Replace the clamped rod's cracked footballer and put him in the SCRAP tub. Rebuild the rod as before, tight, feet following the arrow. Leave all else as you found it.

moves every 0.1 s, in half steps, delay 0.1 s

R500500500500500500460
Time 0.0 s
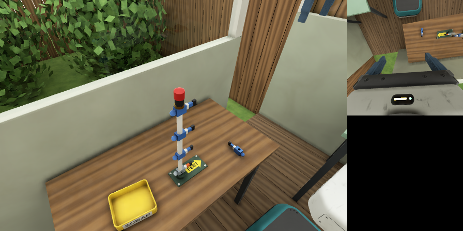C543 R611541412500600500415500448110e646485325

R486502493500504500460
R465508480500510500460
R435514464500522500460
R411518450500532500461
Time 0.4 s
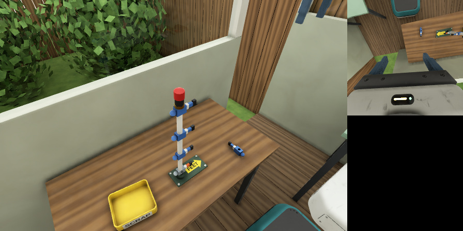C543 R605543408500600500411500454089e645485324

R393522441500544500500
R385524434500554500500
R381526434500562500500
R381526434499566502500
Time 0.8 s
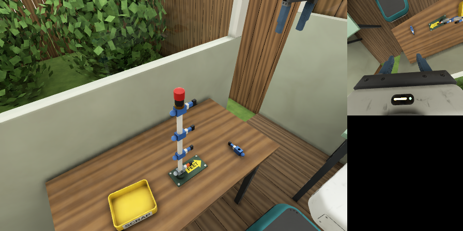C543 R585547397500600501402500482059e643485323

R381526434501570503500
R383524435501572503500
R383524435499574502500
R382526437499574502500
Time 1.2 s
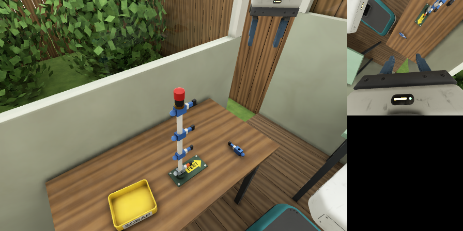C543 R559553382500600501407500536059e632487325

R380526436500574500500
R379526433500574500500
R377526432499572502500
R379526433501568503500
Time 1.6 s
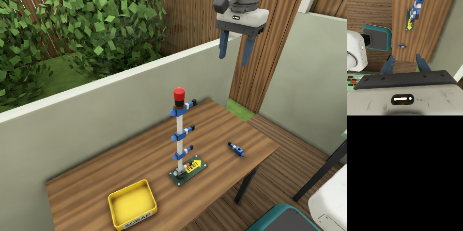C543 R538557371501600500432500573059e621490327

R384524436501560503500
R390522439501552503500
R405520449499540502500
R420518459499530502500
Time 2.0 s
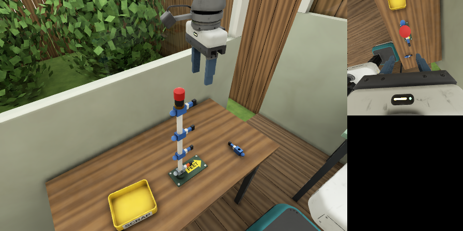C543 R515562358500600501466500594059e605497327

R441512470499520502500
R462508478500512500500
R480504487500506500500
R489502495
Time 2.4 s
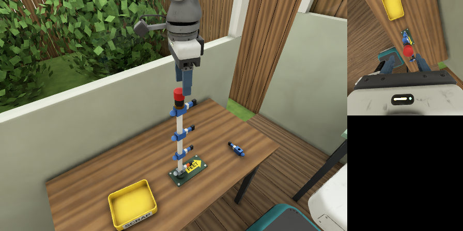C543 R504565352501600500478500598059e593505326

hold
hold
R500500500
hold
R500500500500502500500
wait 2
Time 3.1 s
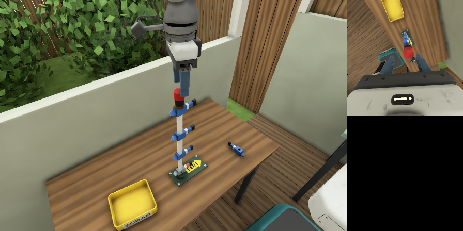C543 R503565352500600500479500598059e593505326

R497520505500490500500
R495540513500480500483
R494546515500478500500
R495536513500484500500
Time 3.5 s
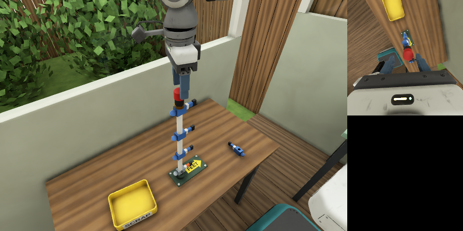C543 R503569353500600500473500596059e592506327

R497518505
R499506502500496500500
hold
R500498500500500500460
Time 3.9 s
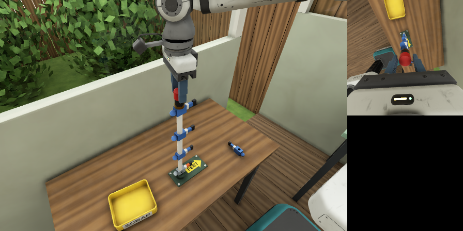C543 R502573355500600500465500594042e591507328

R500498500500500500460
R500500500500500500467
hold
hold
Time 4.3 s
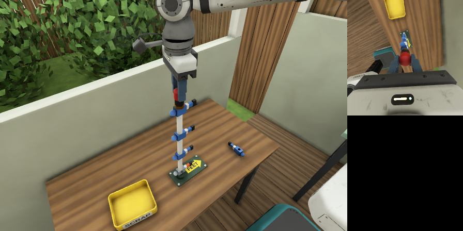C543 R502573355500600500466500594030e591507328

hold
R500500500499454502500
R500500500499408502500
R500500500500382500500
R500498500500380500500
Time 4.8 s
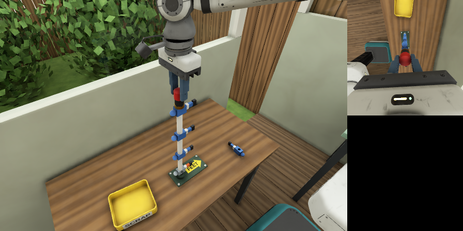C543 R502573355500600500432500573030e591507328

R500498500500380500500
R500498500500380500500
R500498500500380500500
R500498500500380500500
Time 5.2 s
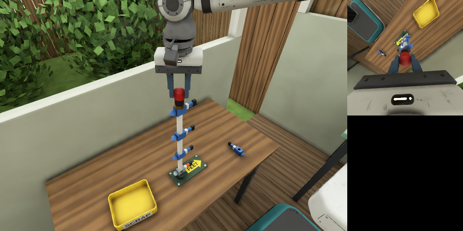C543 R502573355499600500401499489030e591506327

R500498500500380500500
R500498500500380500500
R500498500501380498500
R500498500501380498500
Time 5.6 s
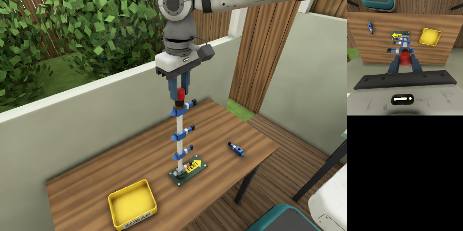C543 R502573355499600500441500419030e591506327

R500498500501380498500
R498496499501380498500
R498496499501380498500
R498496499500380500500
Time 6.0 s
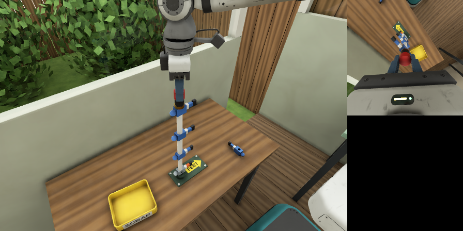C543 R502573355500600500510500400030e591506328

R498496499500380500500
R498496499500380500500
R498496499500380500500
R498496499500380500500
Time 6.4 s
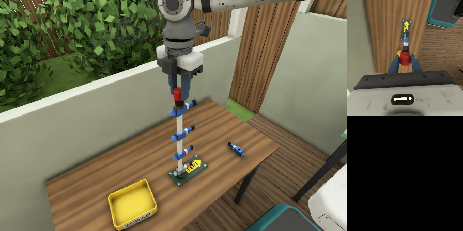C543 R502573355500600500586500449030e591506328

R498496499500380500500
R499496497500378500500
R499496497498378499500
R501494498498380499500
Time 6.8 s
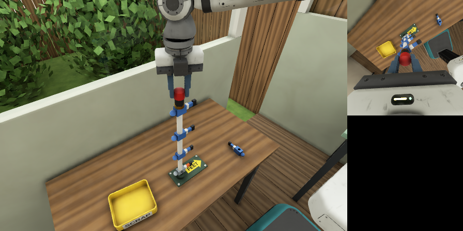C543 R502573355499600500598501519030e591506328

R501494498500380500500
R501494498500388500500
R501494498500426500500
hold
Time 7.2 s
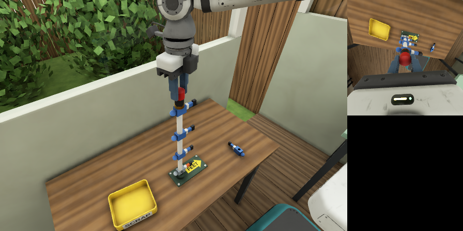C543 R502573355500600500556500583030e591506328

R501494498500494500500
hold
hold
R501494498500500500510
hold
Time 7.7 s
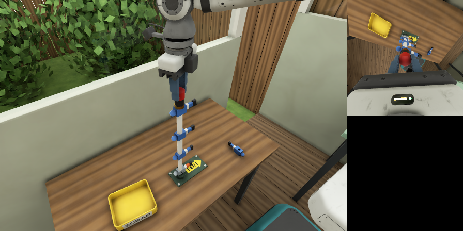C543 R502573355500600500550500586030e591506328

hold
hold
hold
hold
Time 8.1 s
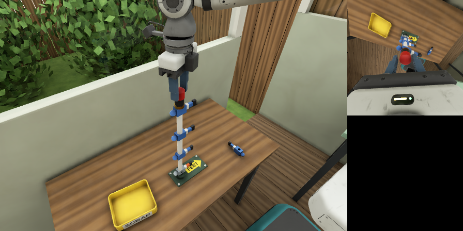C543 R502572355499600500550500586040e591506328

R500502500500528500500
R500500500500574500500
R500500500500610500500
R502500501500626500500
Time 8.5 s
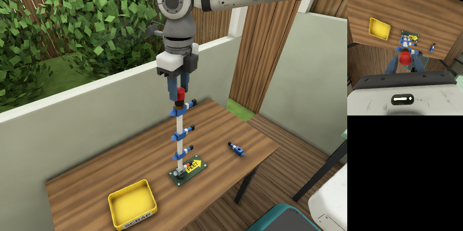C543 R502572355500600500568500574040e591506328

R502500501500628500500
R500500500501628498500
R500500500501628498500
R500500500500628500500
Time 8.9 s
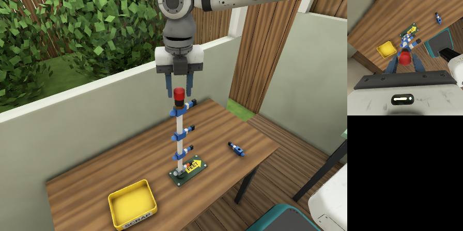C543 R502572355500600500599500484040e591507328

R500500500502628501500
R500500500502628501500
R498500499500628500500
R500500500500628500500
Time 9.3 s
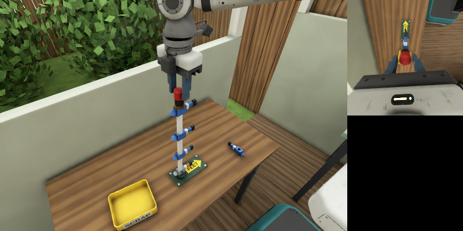C543 R502573355500600500559500420040e591506327

R502500501500628500500
R501500498500628500500
R501500498500628500500
R500500500500628500500
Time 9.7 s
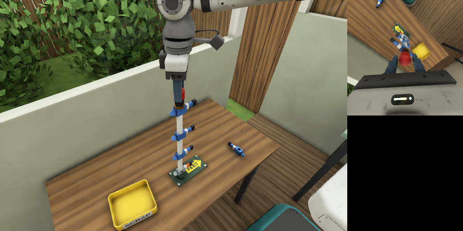C543 R502573355500600500475500403040e591507328

R500500500500626500500
R500500500500626500500
R500500500502628501500
R500500500502628501500
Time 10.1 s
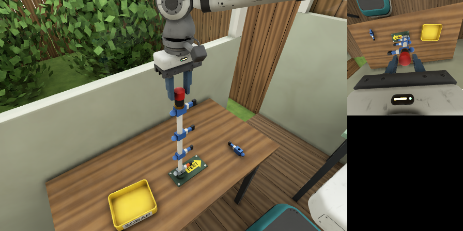C543 R502573355500600500410500457040e591507328

R500500500500628500500
R502500501500628500500
R502500501500628500500
R500500500502628501500
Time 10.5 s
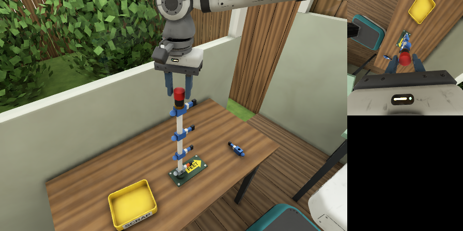C543 R502573355500600500415500553040e591507328

R500500500502628501500
R500500500500628500500
R500500500500602500460
R500500500500554500500
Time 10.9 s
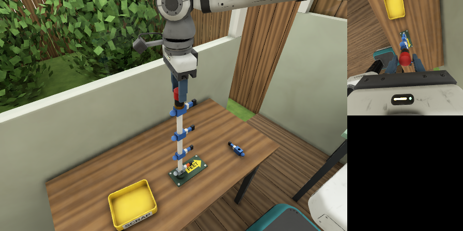C543 R502573355500600500477500597040e591507328

hold
hold
hold
hold
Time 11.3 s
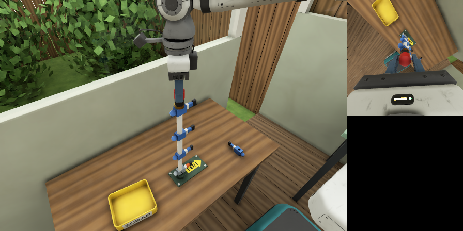C543 R502573355500600500500500600034e591507328

hold
hold
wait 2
R500498500500452500500
R500498500500402500500
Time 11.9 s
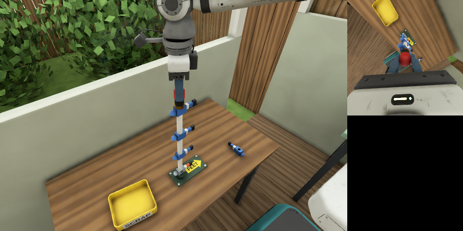C543 R502573355500600500499500600030e591507328

R500498500500374500500
R500498500500372500500
R500498500500372500500
R500498500500372500500
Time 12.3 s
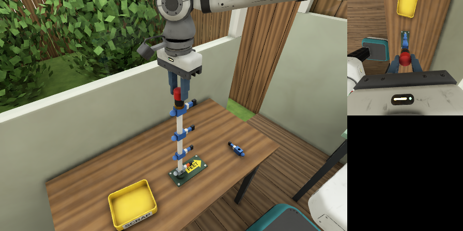C543 R502573355500600500424500565030e591507328

R500496500498372499500
R500496500498372499500
R500496500498372499500
R500496500498372499500
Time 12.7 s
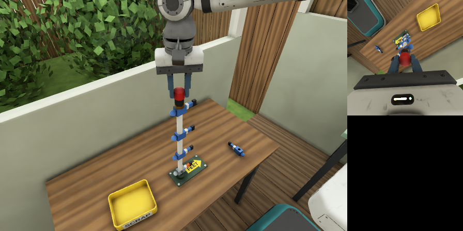C543 R502573355500600500404500471030e591506327

R500496500498372499500
R500496500500372500500
R500496500500372500500
R500496500500372500500
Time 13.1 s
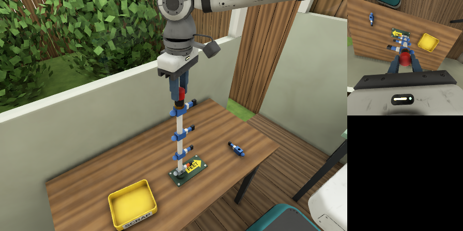C543 R502573355500600500462500408030e591506328

R498496499500372500500
R498496499500372500500
R498496499500372500500
R498494499500372500500
